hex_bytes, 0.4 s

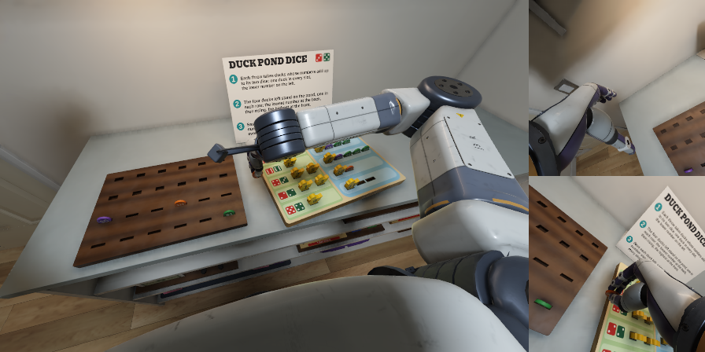R -21 375 322, 0 100 0, -28 -1 96, 1, tips 15 37 124, 24 52 126, 6 54 125, -10 42 56, -22 42 51. L -509 67 367, 0 100 0, 25 0 -97, 96, tips 15 12 123, 21 -106 124, 4 -106 125, -13 -107 122, -28 -104 102. Base. Head -15 51. Camera 1285, 0 78 63, 100 0 0

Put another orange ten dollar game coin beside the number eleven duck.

33E87C7FF8007ED7BCFFF8008008007FD7F3800800800800800800800800800800800800800800800800000800800800800800800800800800800800800800800800800800800800800
